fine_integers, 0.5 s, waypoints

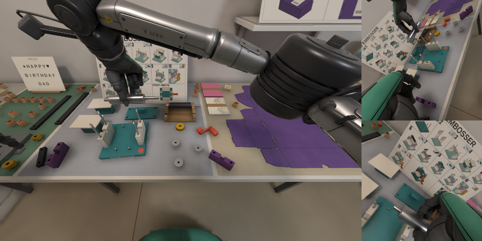R 500 161 166, -21 0 -98, 98 7 -21, 19, tips 15 30 124, 23 64 126, 6 64 125, -10 42 56, -22 42 51. L 310 402 151, -1 0 -100, -80 60 0, 57, tips 15 2 124, 14 -96 125, 6 -44 74, -10 -40 66, -22 -39 60. Base. Head 0 32. Camera 199 0 387, 69 0 -72, 0 -100 0
49981,16150,16637,-20390,-21792,2162,1915,1475,2979,12369,2306,6359,12554,593,6429,12458,-1003,4246,5606,-2181,4157,5100,30952,40188,15126,13933,-28082,23,5731,1531,247,12429,1449,-9598,12510,630,-4369,7385,-1007,-4048,6623,-2155,-3909,5954,0,0,0,-14,5528

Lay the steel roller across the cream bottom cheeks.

46387,20355,10637,-19807,-21789,2891,466,1917,6231,10932,2067,4470,11828,535,4932,11783,-1014,4267,5581,-2143,4158,5097,30913,40257,15182,13938,-28087,38,5782,1536,243,12428,1453,-9615,12508,631,-4375,7375,-1010,-4056,6637,-2098,-3909,5892,18,-43,-2,7,5529
